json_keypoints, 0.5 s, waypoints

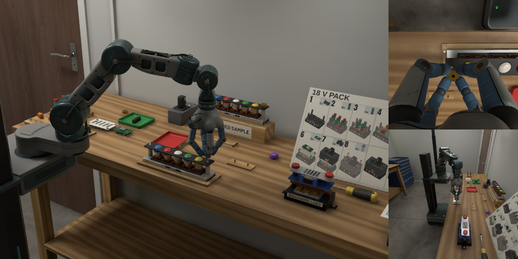R 317 -558 111, 0 0 -100, 71 70 0, 19, tips 0 -19 157, 19 0 157, 0 19 157, -19 0 157. Base. Camera -1007 -1400 875, 76 51 -40, 56 -83 0
{"arm": {"points": [317.2, -558.5, 231.3, 303.8, -571.6, 111.2, 331.2, -544.6, 111.4], "thumb": [0.0, -18.7, 156.7], "index": [18.8, 0.0, 157.2], "middle": [0.0, 18.9, 157.0], "ring": [-18.7, 0.0, 156.9]}, "base": [0.0, 0.0, 0.000]}

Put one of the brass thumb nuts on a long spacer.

{"arm": {"points": [316.1, -561.7, 231.7, 307.8, -570.2, 111.7, 324.7, -553.6, 111.7], "thumb": [0.0, -8.3, 151.6], "index": [1.3, 0.0, 147.6], "middle": [0.0, 1.3, 147.2], "ring": [-1.9, 0.0, 147.8]}}
